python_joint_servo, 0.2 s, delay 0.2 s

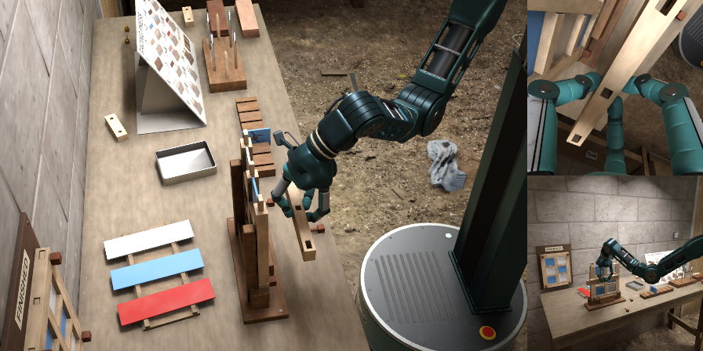R joints -44 42 85 -28 -89 -149, 523 343 1027, 10 0 -100, -99 -7 -10, 22, tips 0 -26 152, 13 8 151, -14 8 151. Torso joints 713. Base. Camera 662 1165 1926, -6 -72 -70, -100 9 -2
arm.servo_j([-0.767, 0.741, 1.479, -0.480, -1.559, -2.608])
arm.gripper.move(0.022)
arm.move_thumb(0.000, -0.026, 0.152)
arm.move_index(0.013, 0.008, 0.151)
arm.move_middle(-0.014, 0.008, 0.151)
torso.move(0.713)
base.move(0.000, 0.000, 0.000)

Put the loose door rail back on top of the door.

arm.servo_j([-0.690, 0.912, 1.533, -0.448, -1.721, -2.763])
arm.gripper.move(0.007)
arm.move_thumb(0.000, -0.015, 0.148)
arm.move_index(0.012, 0.001, 0.149)
arm.move_middle(-0.013, 0.001, 0.149)
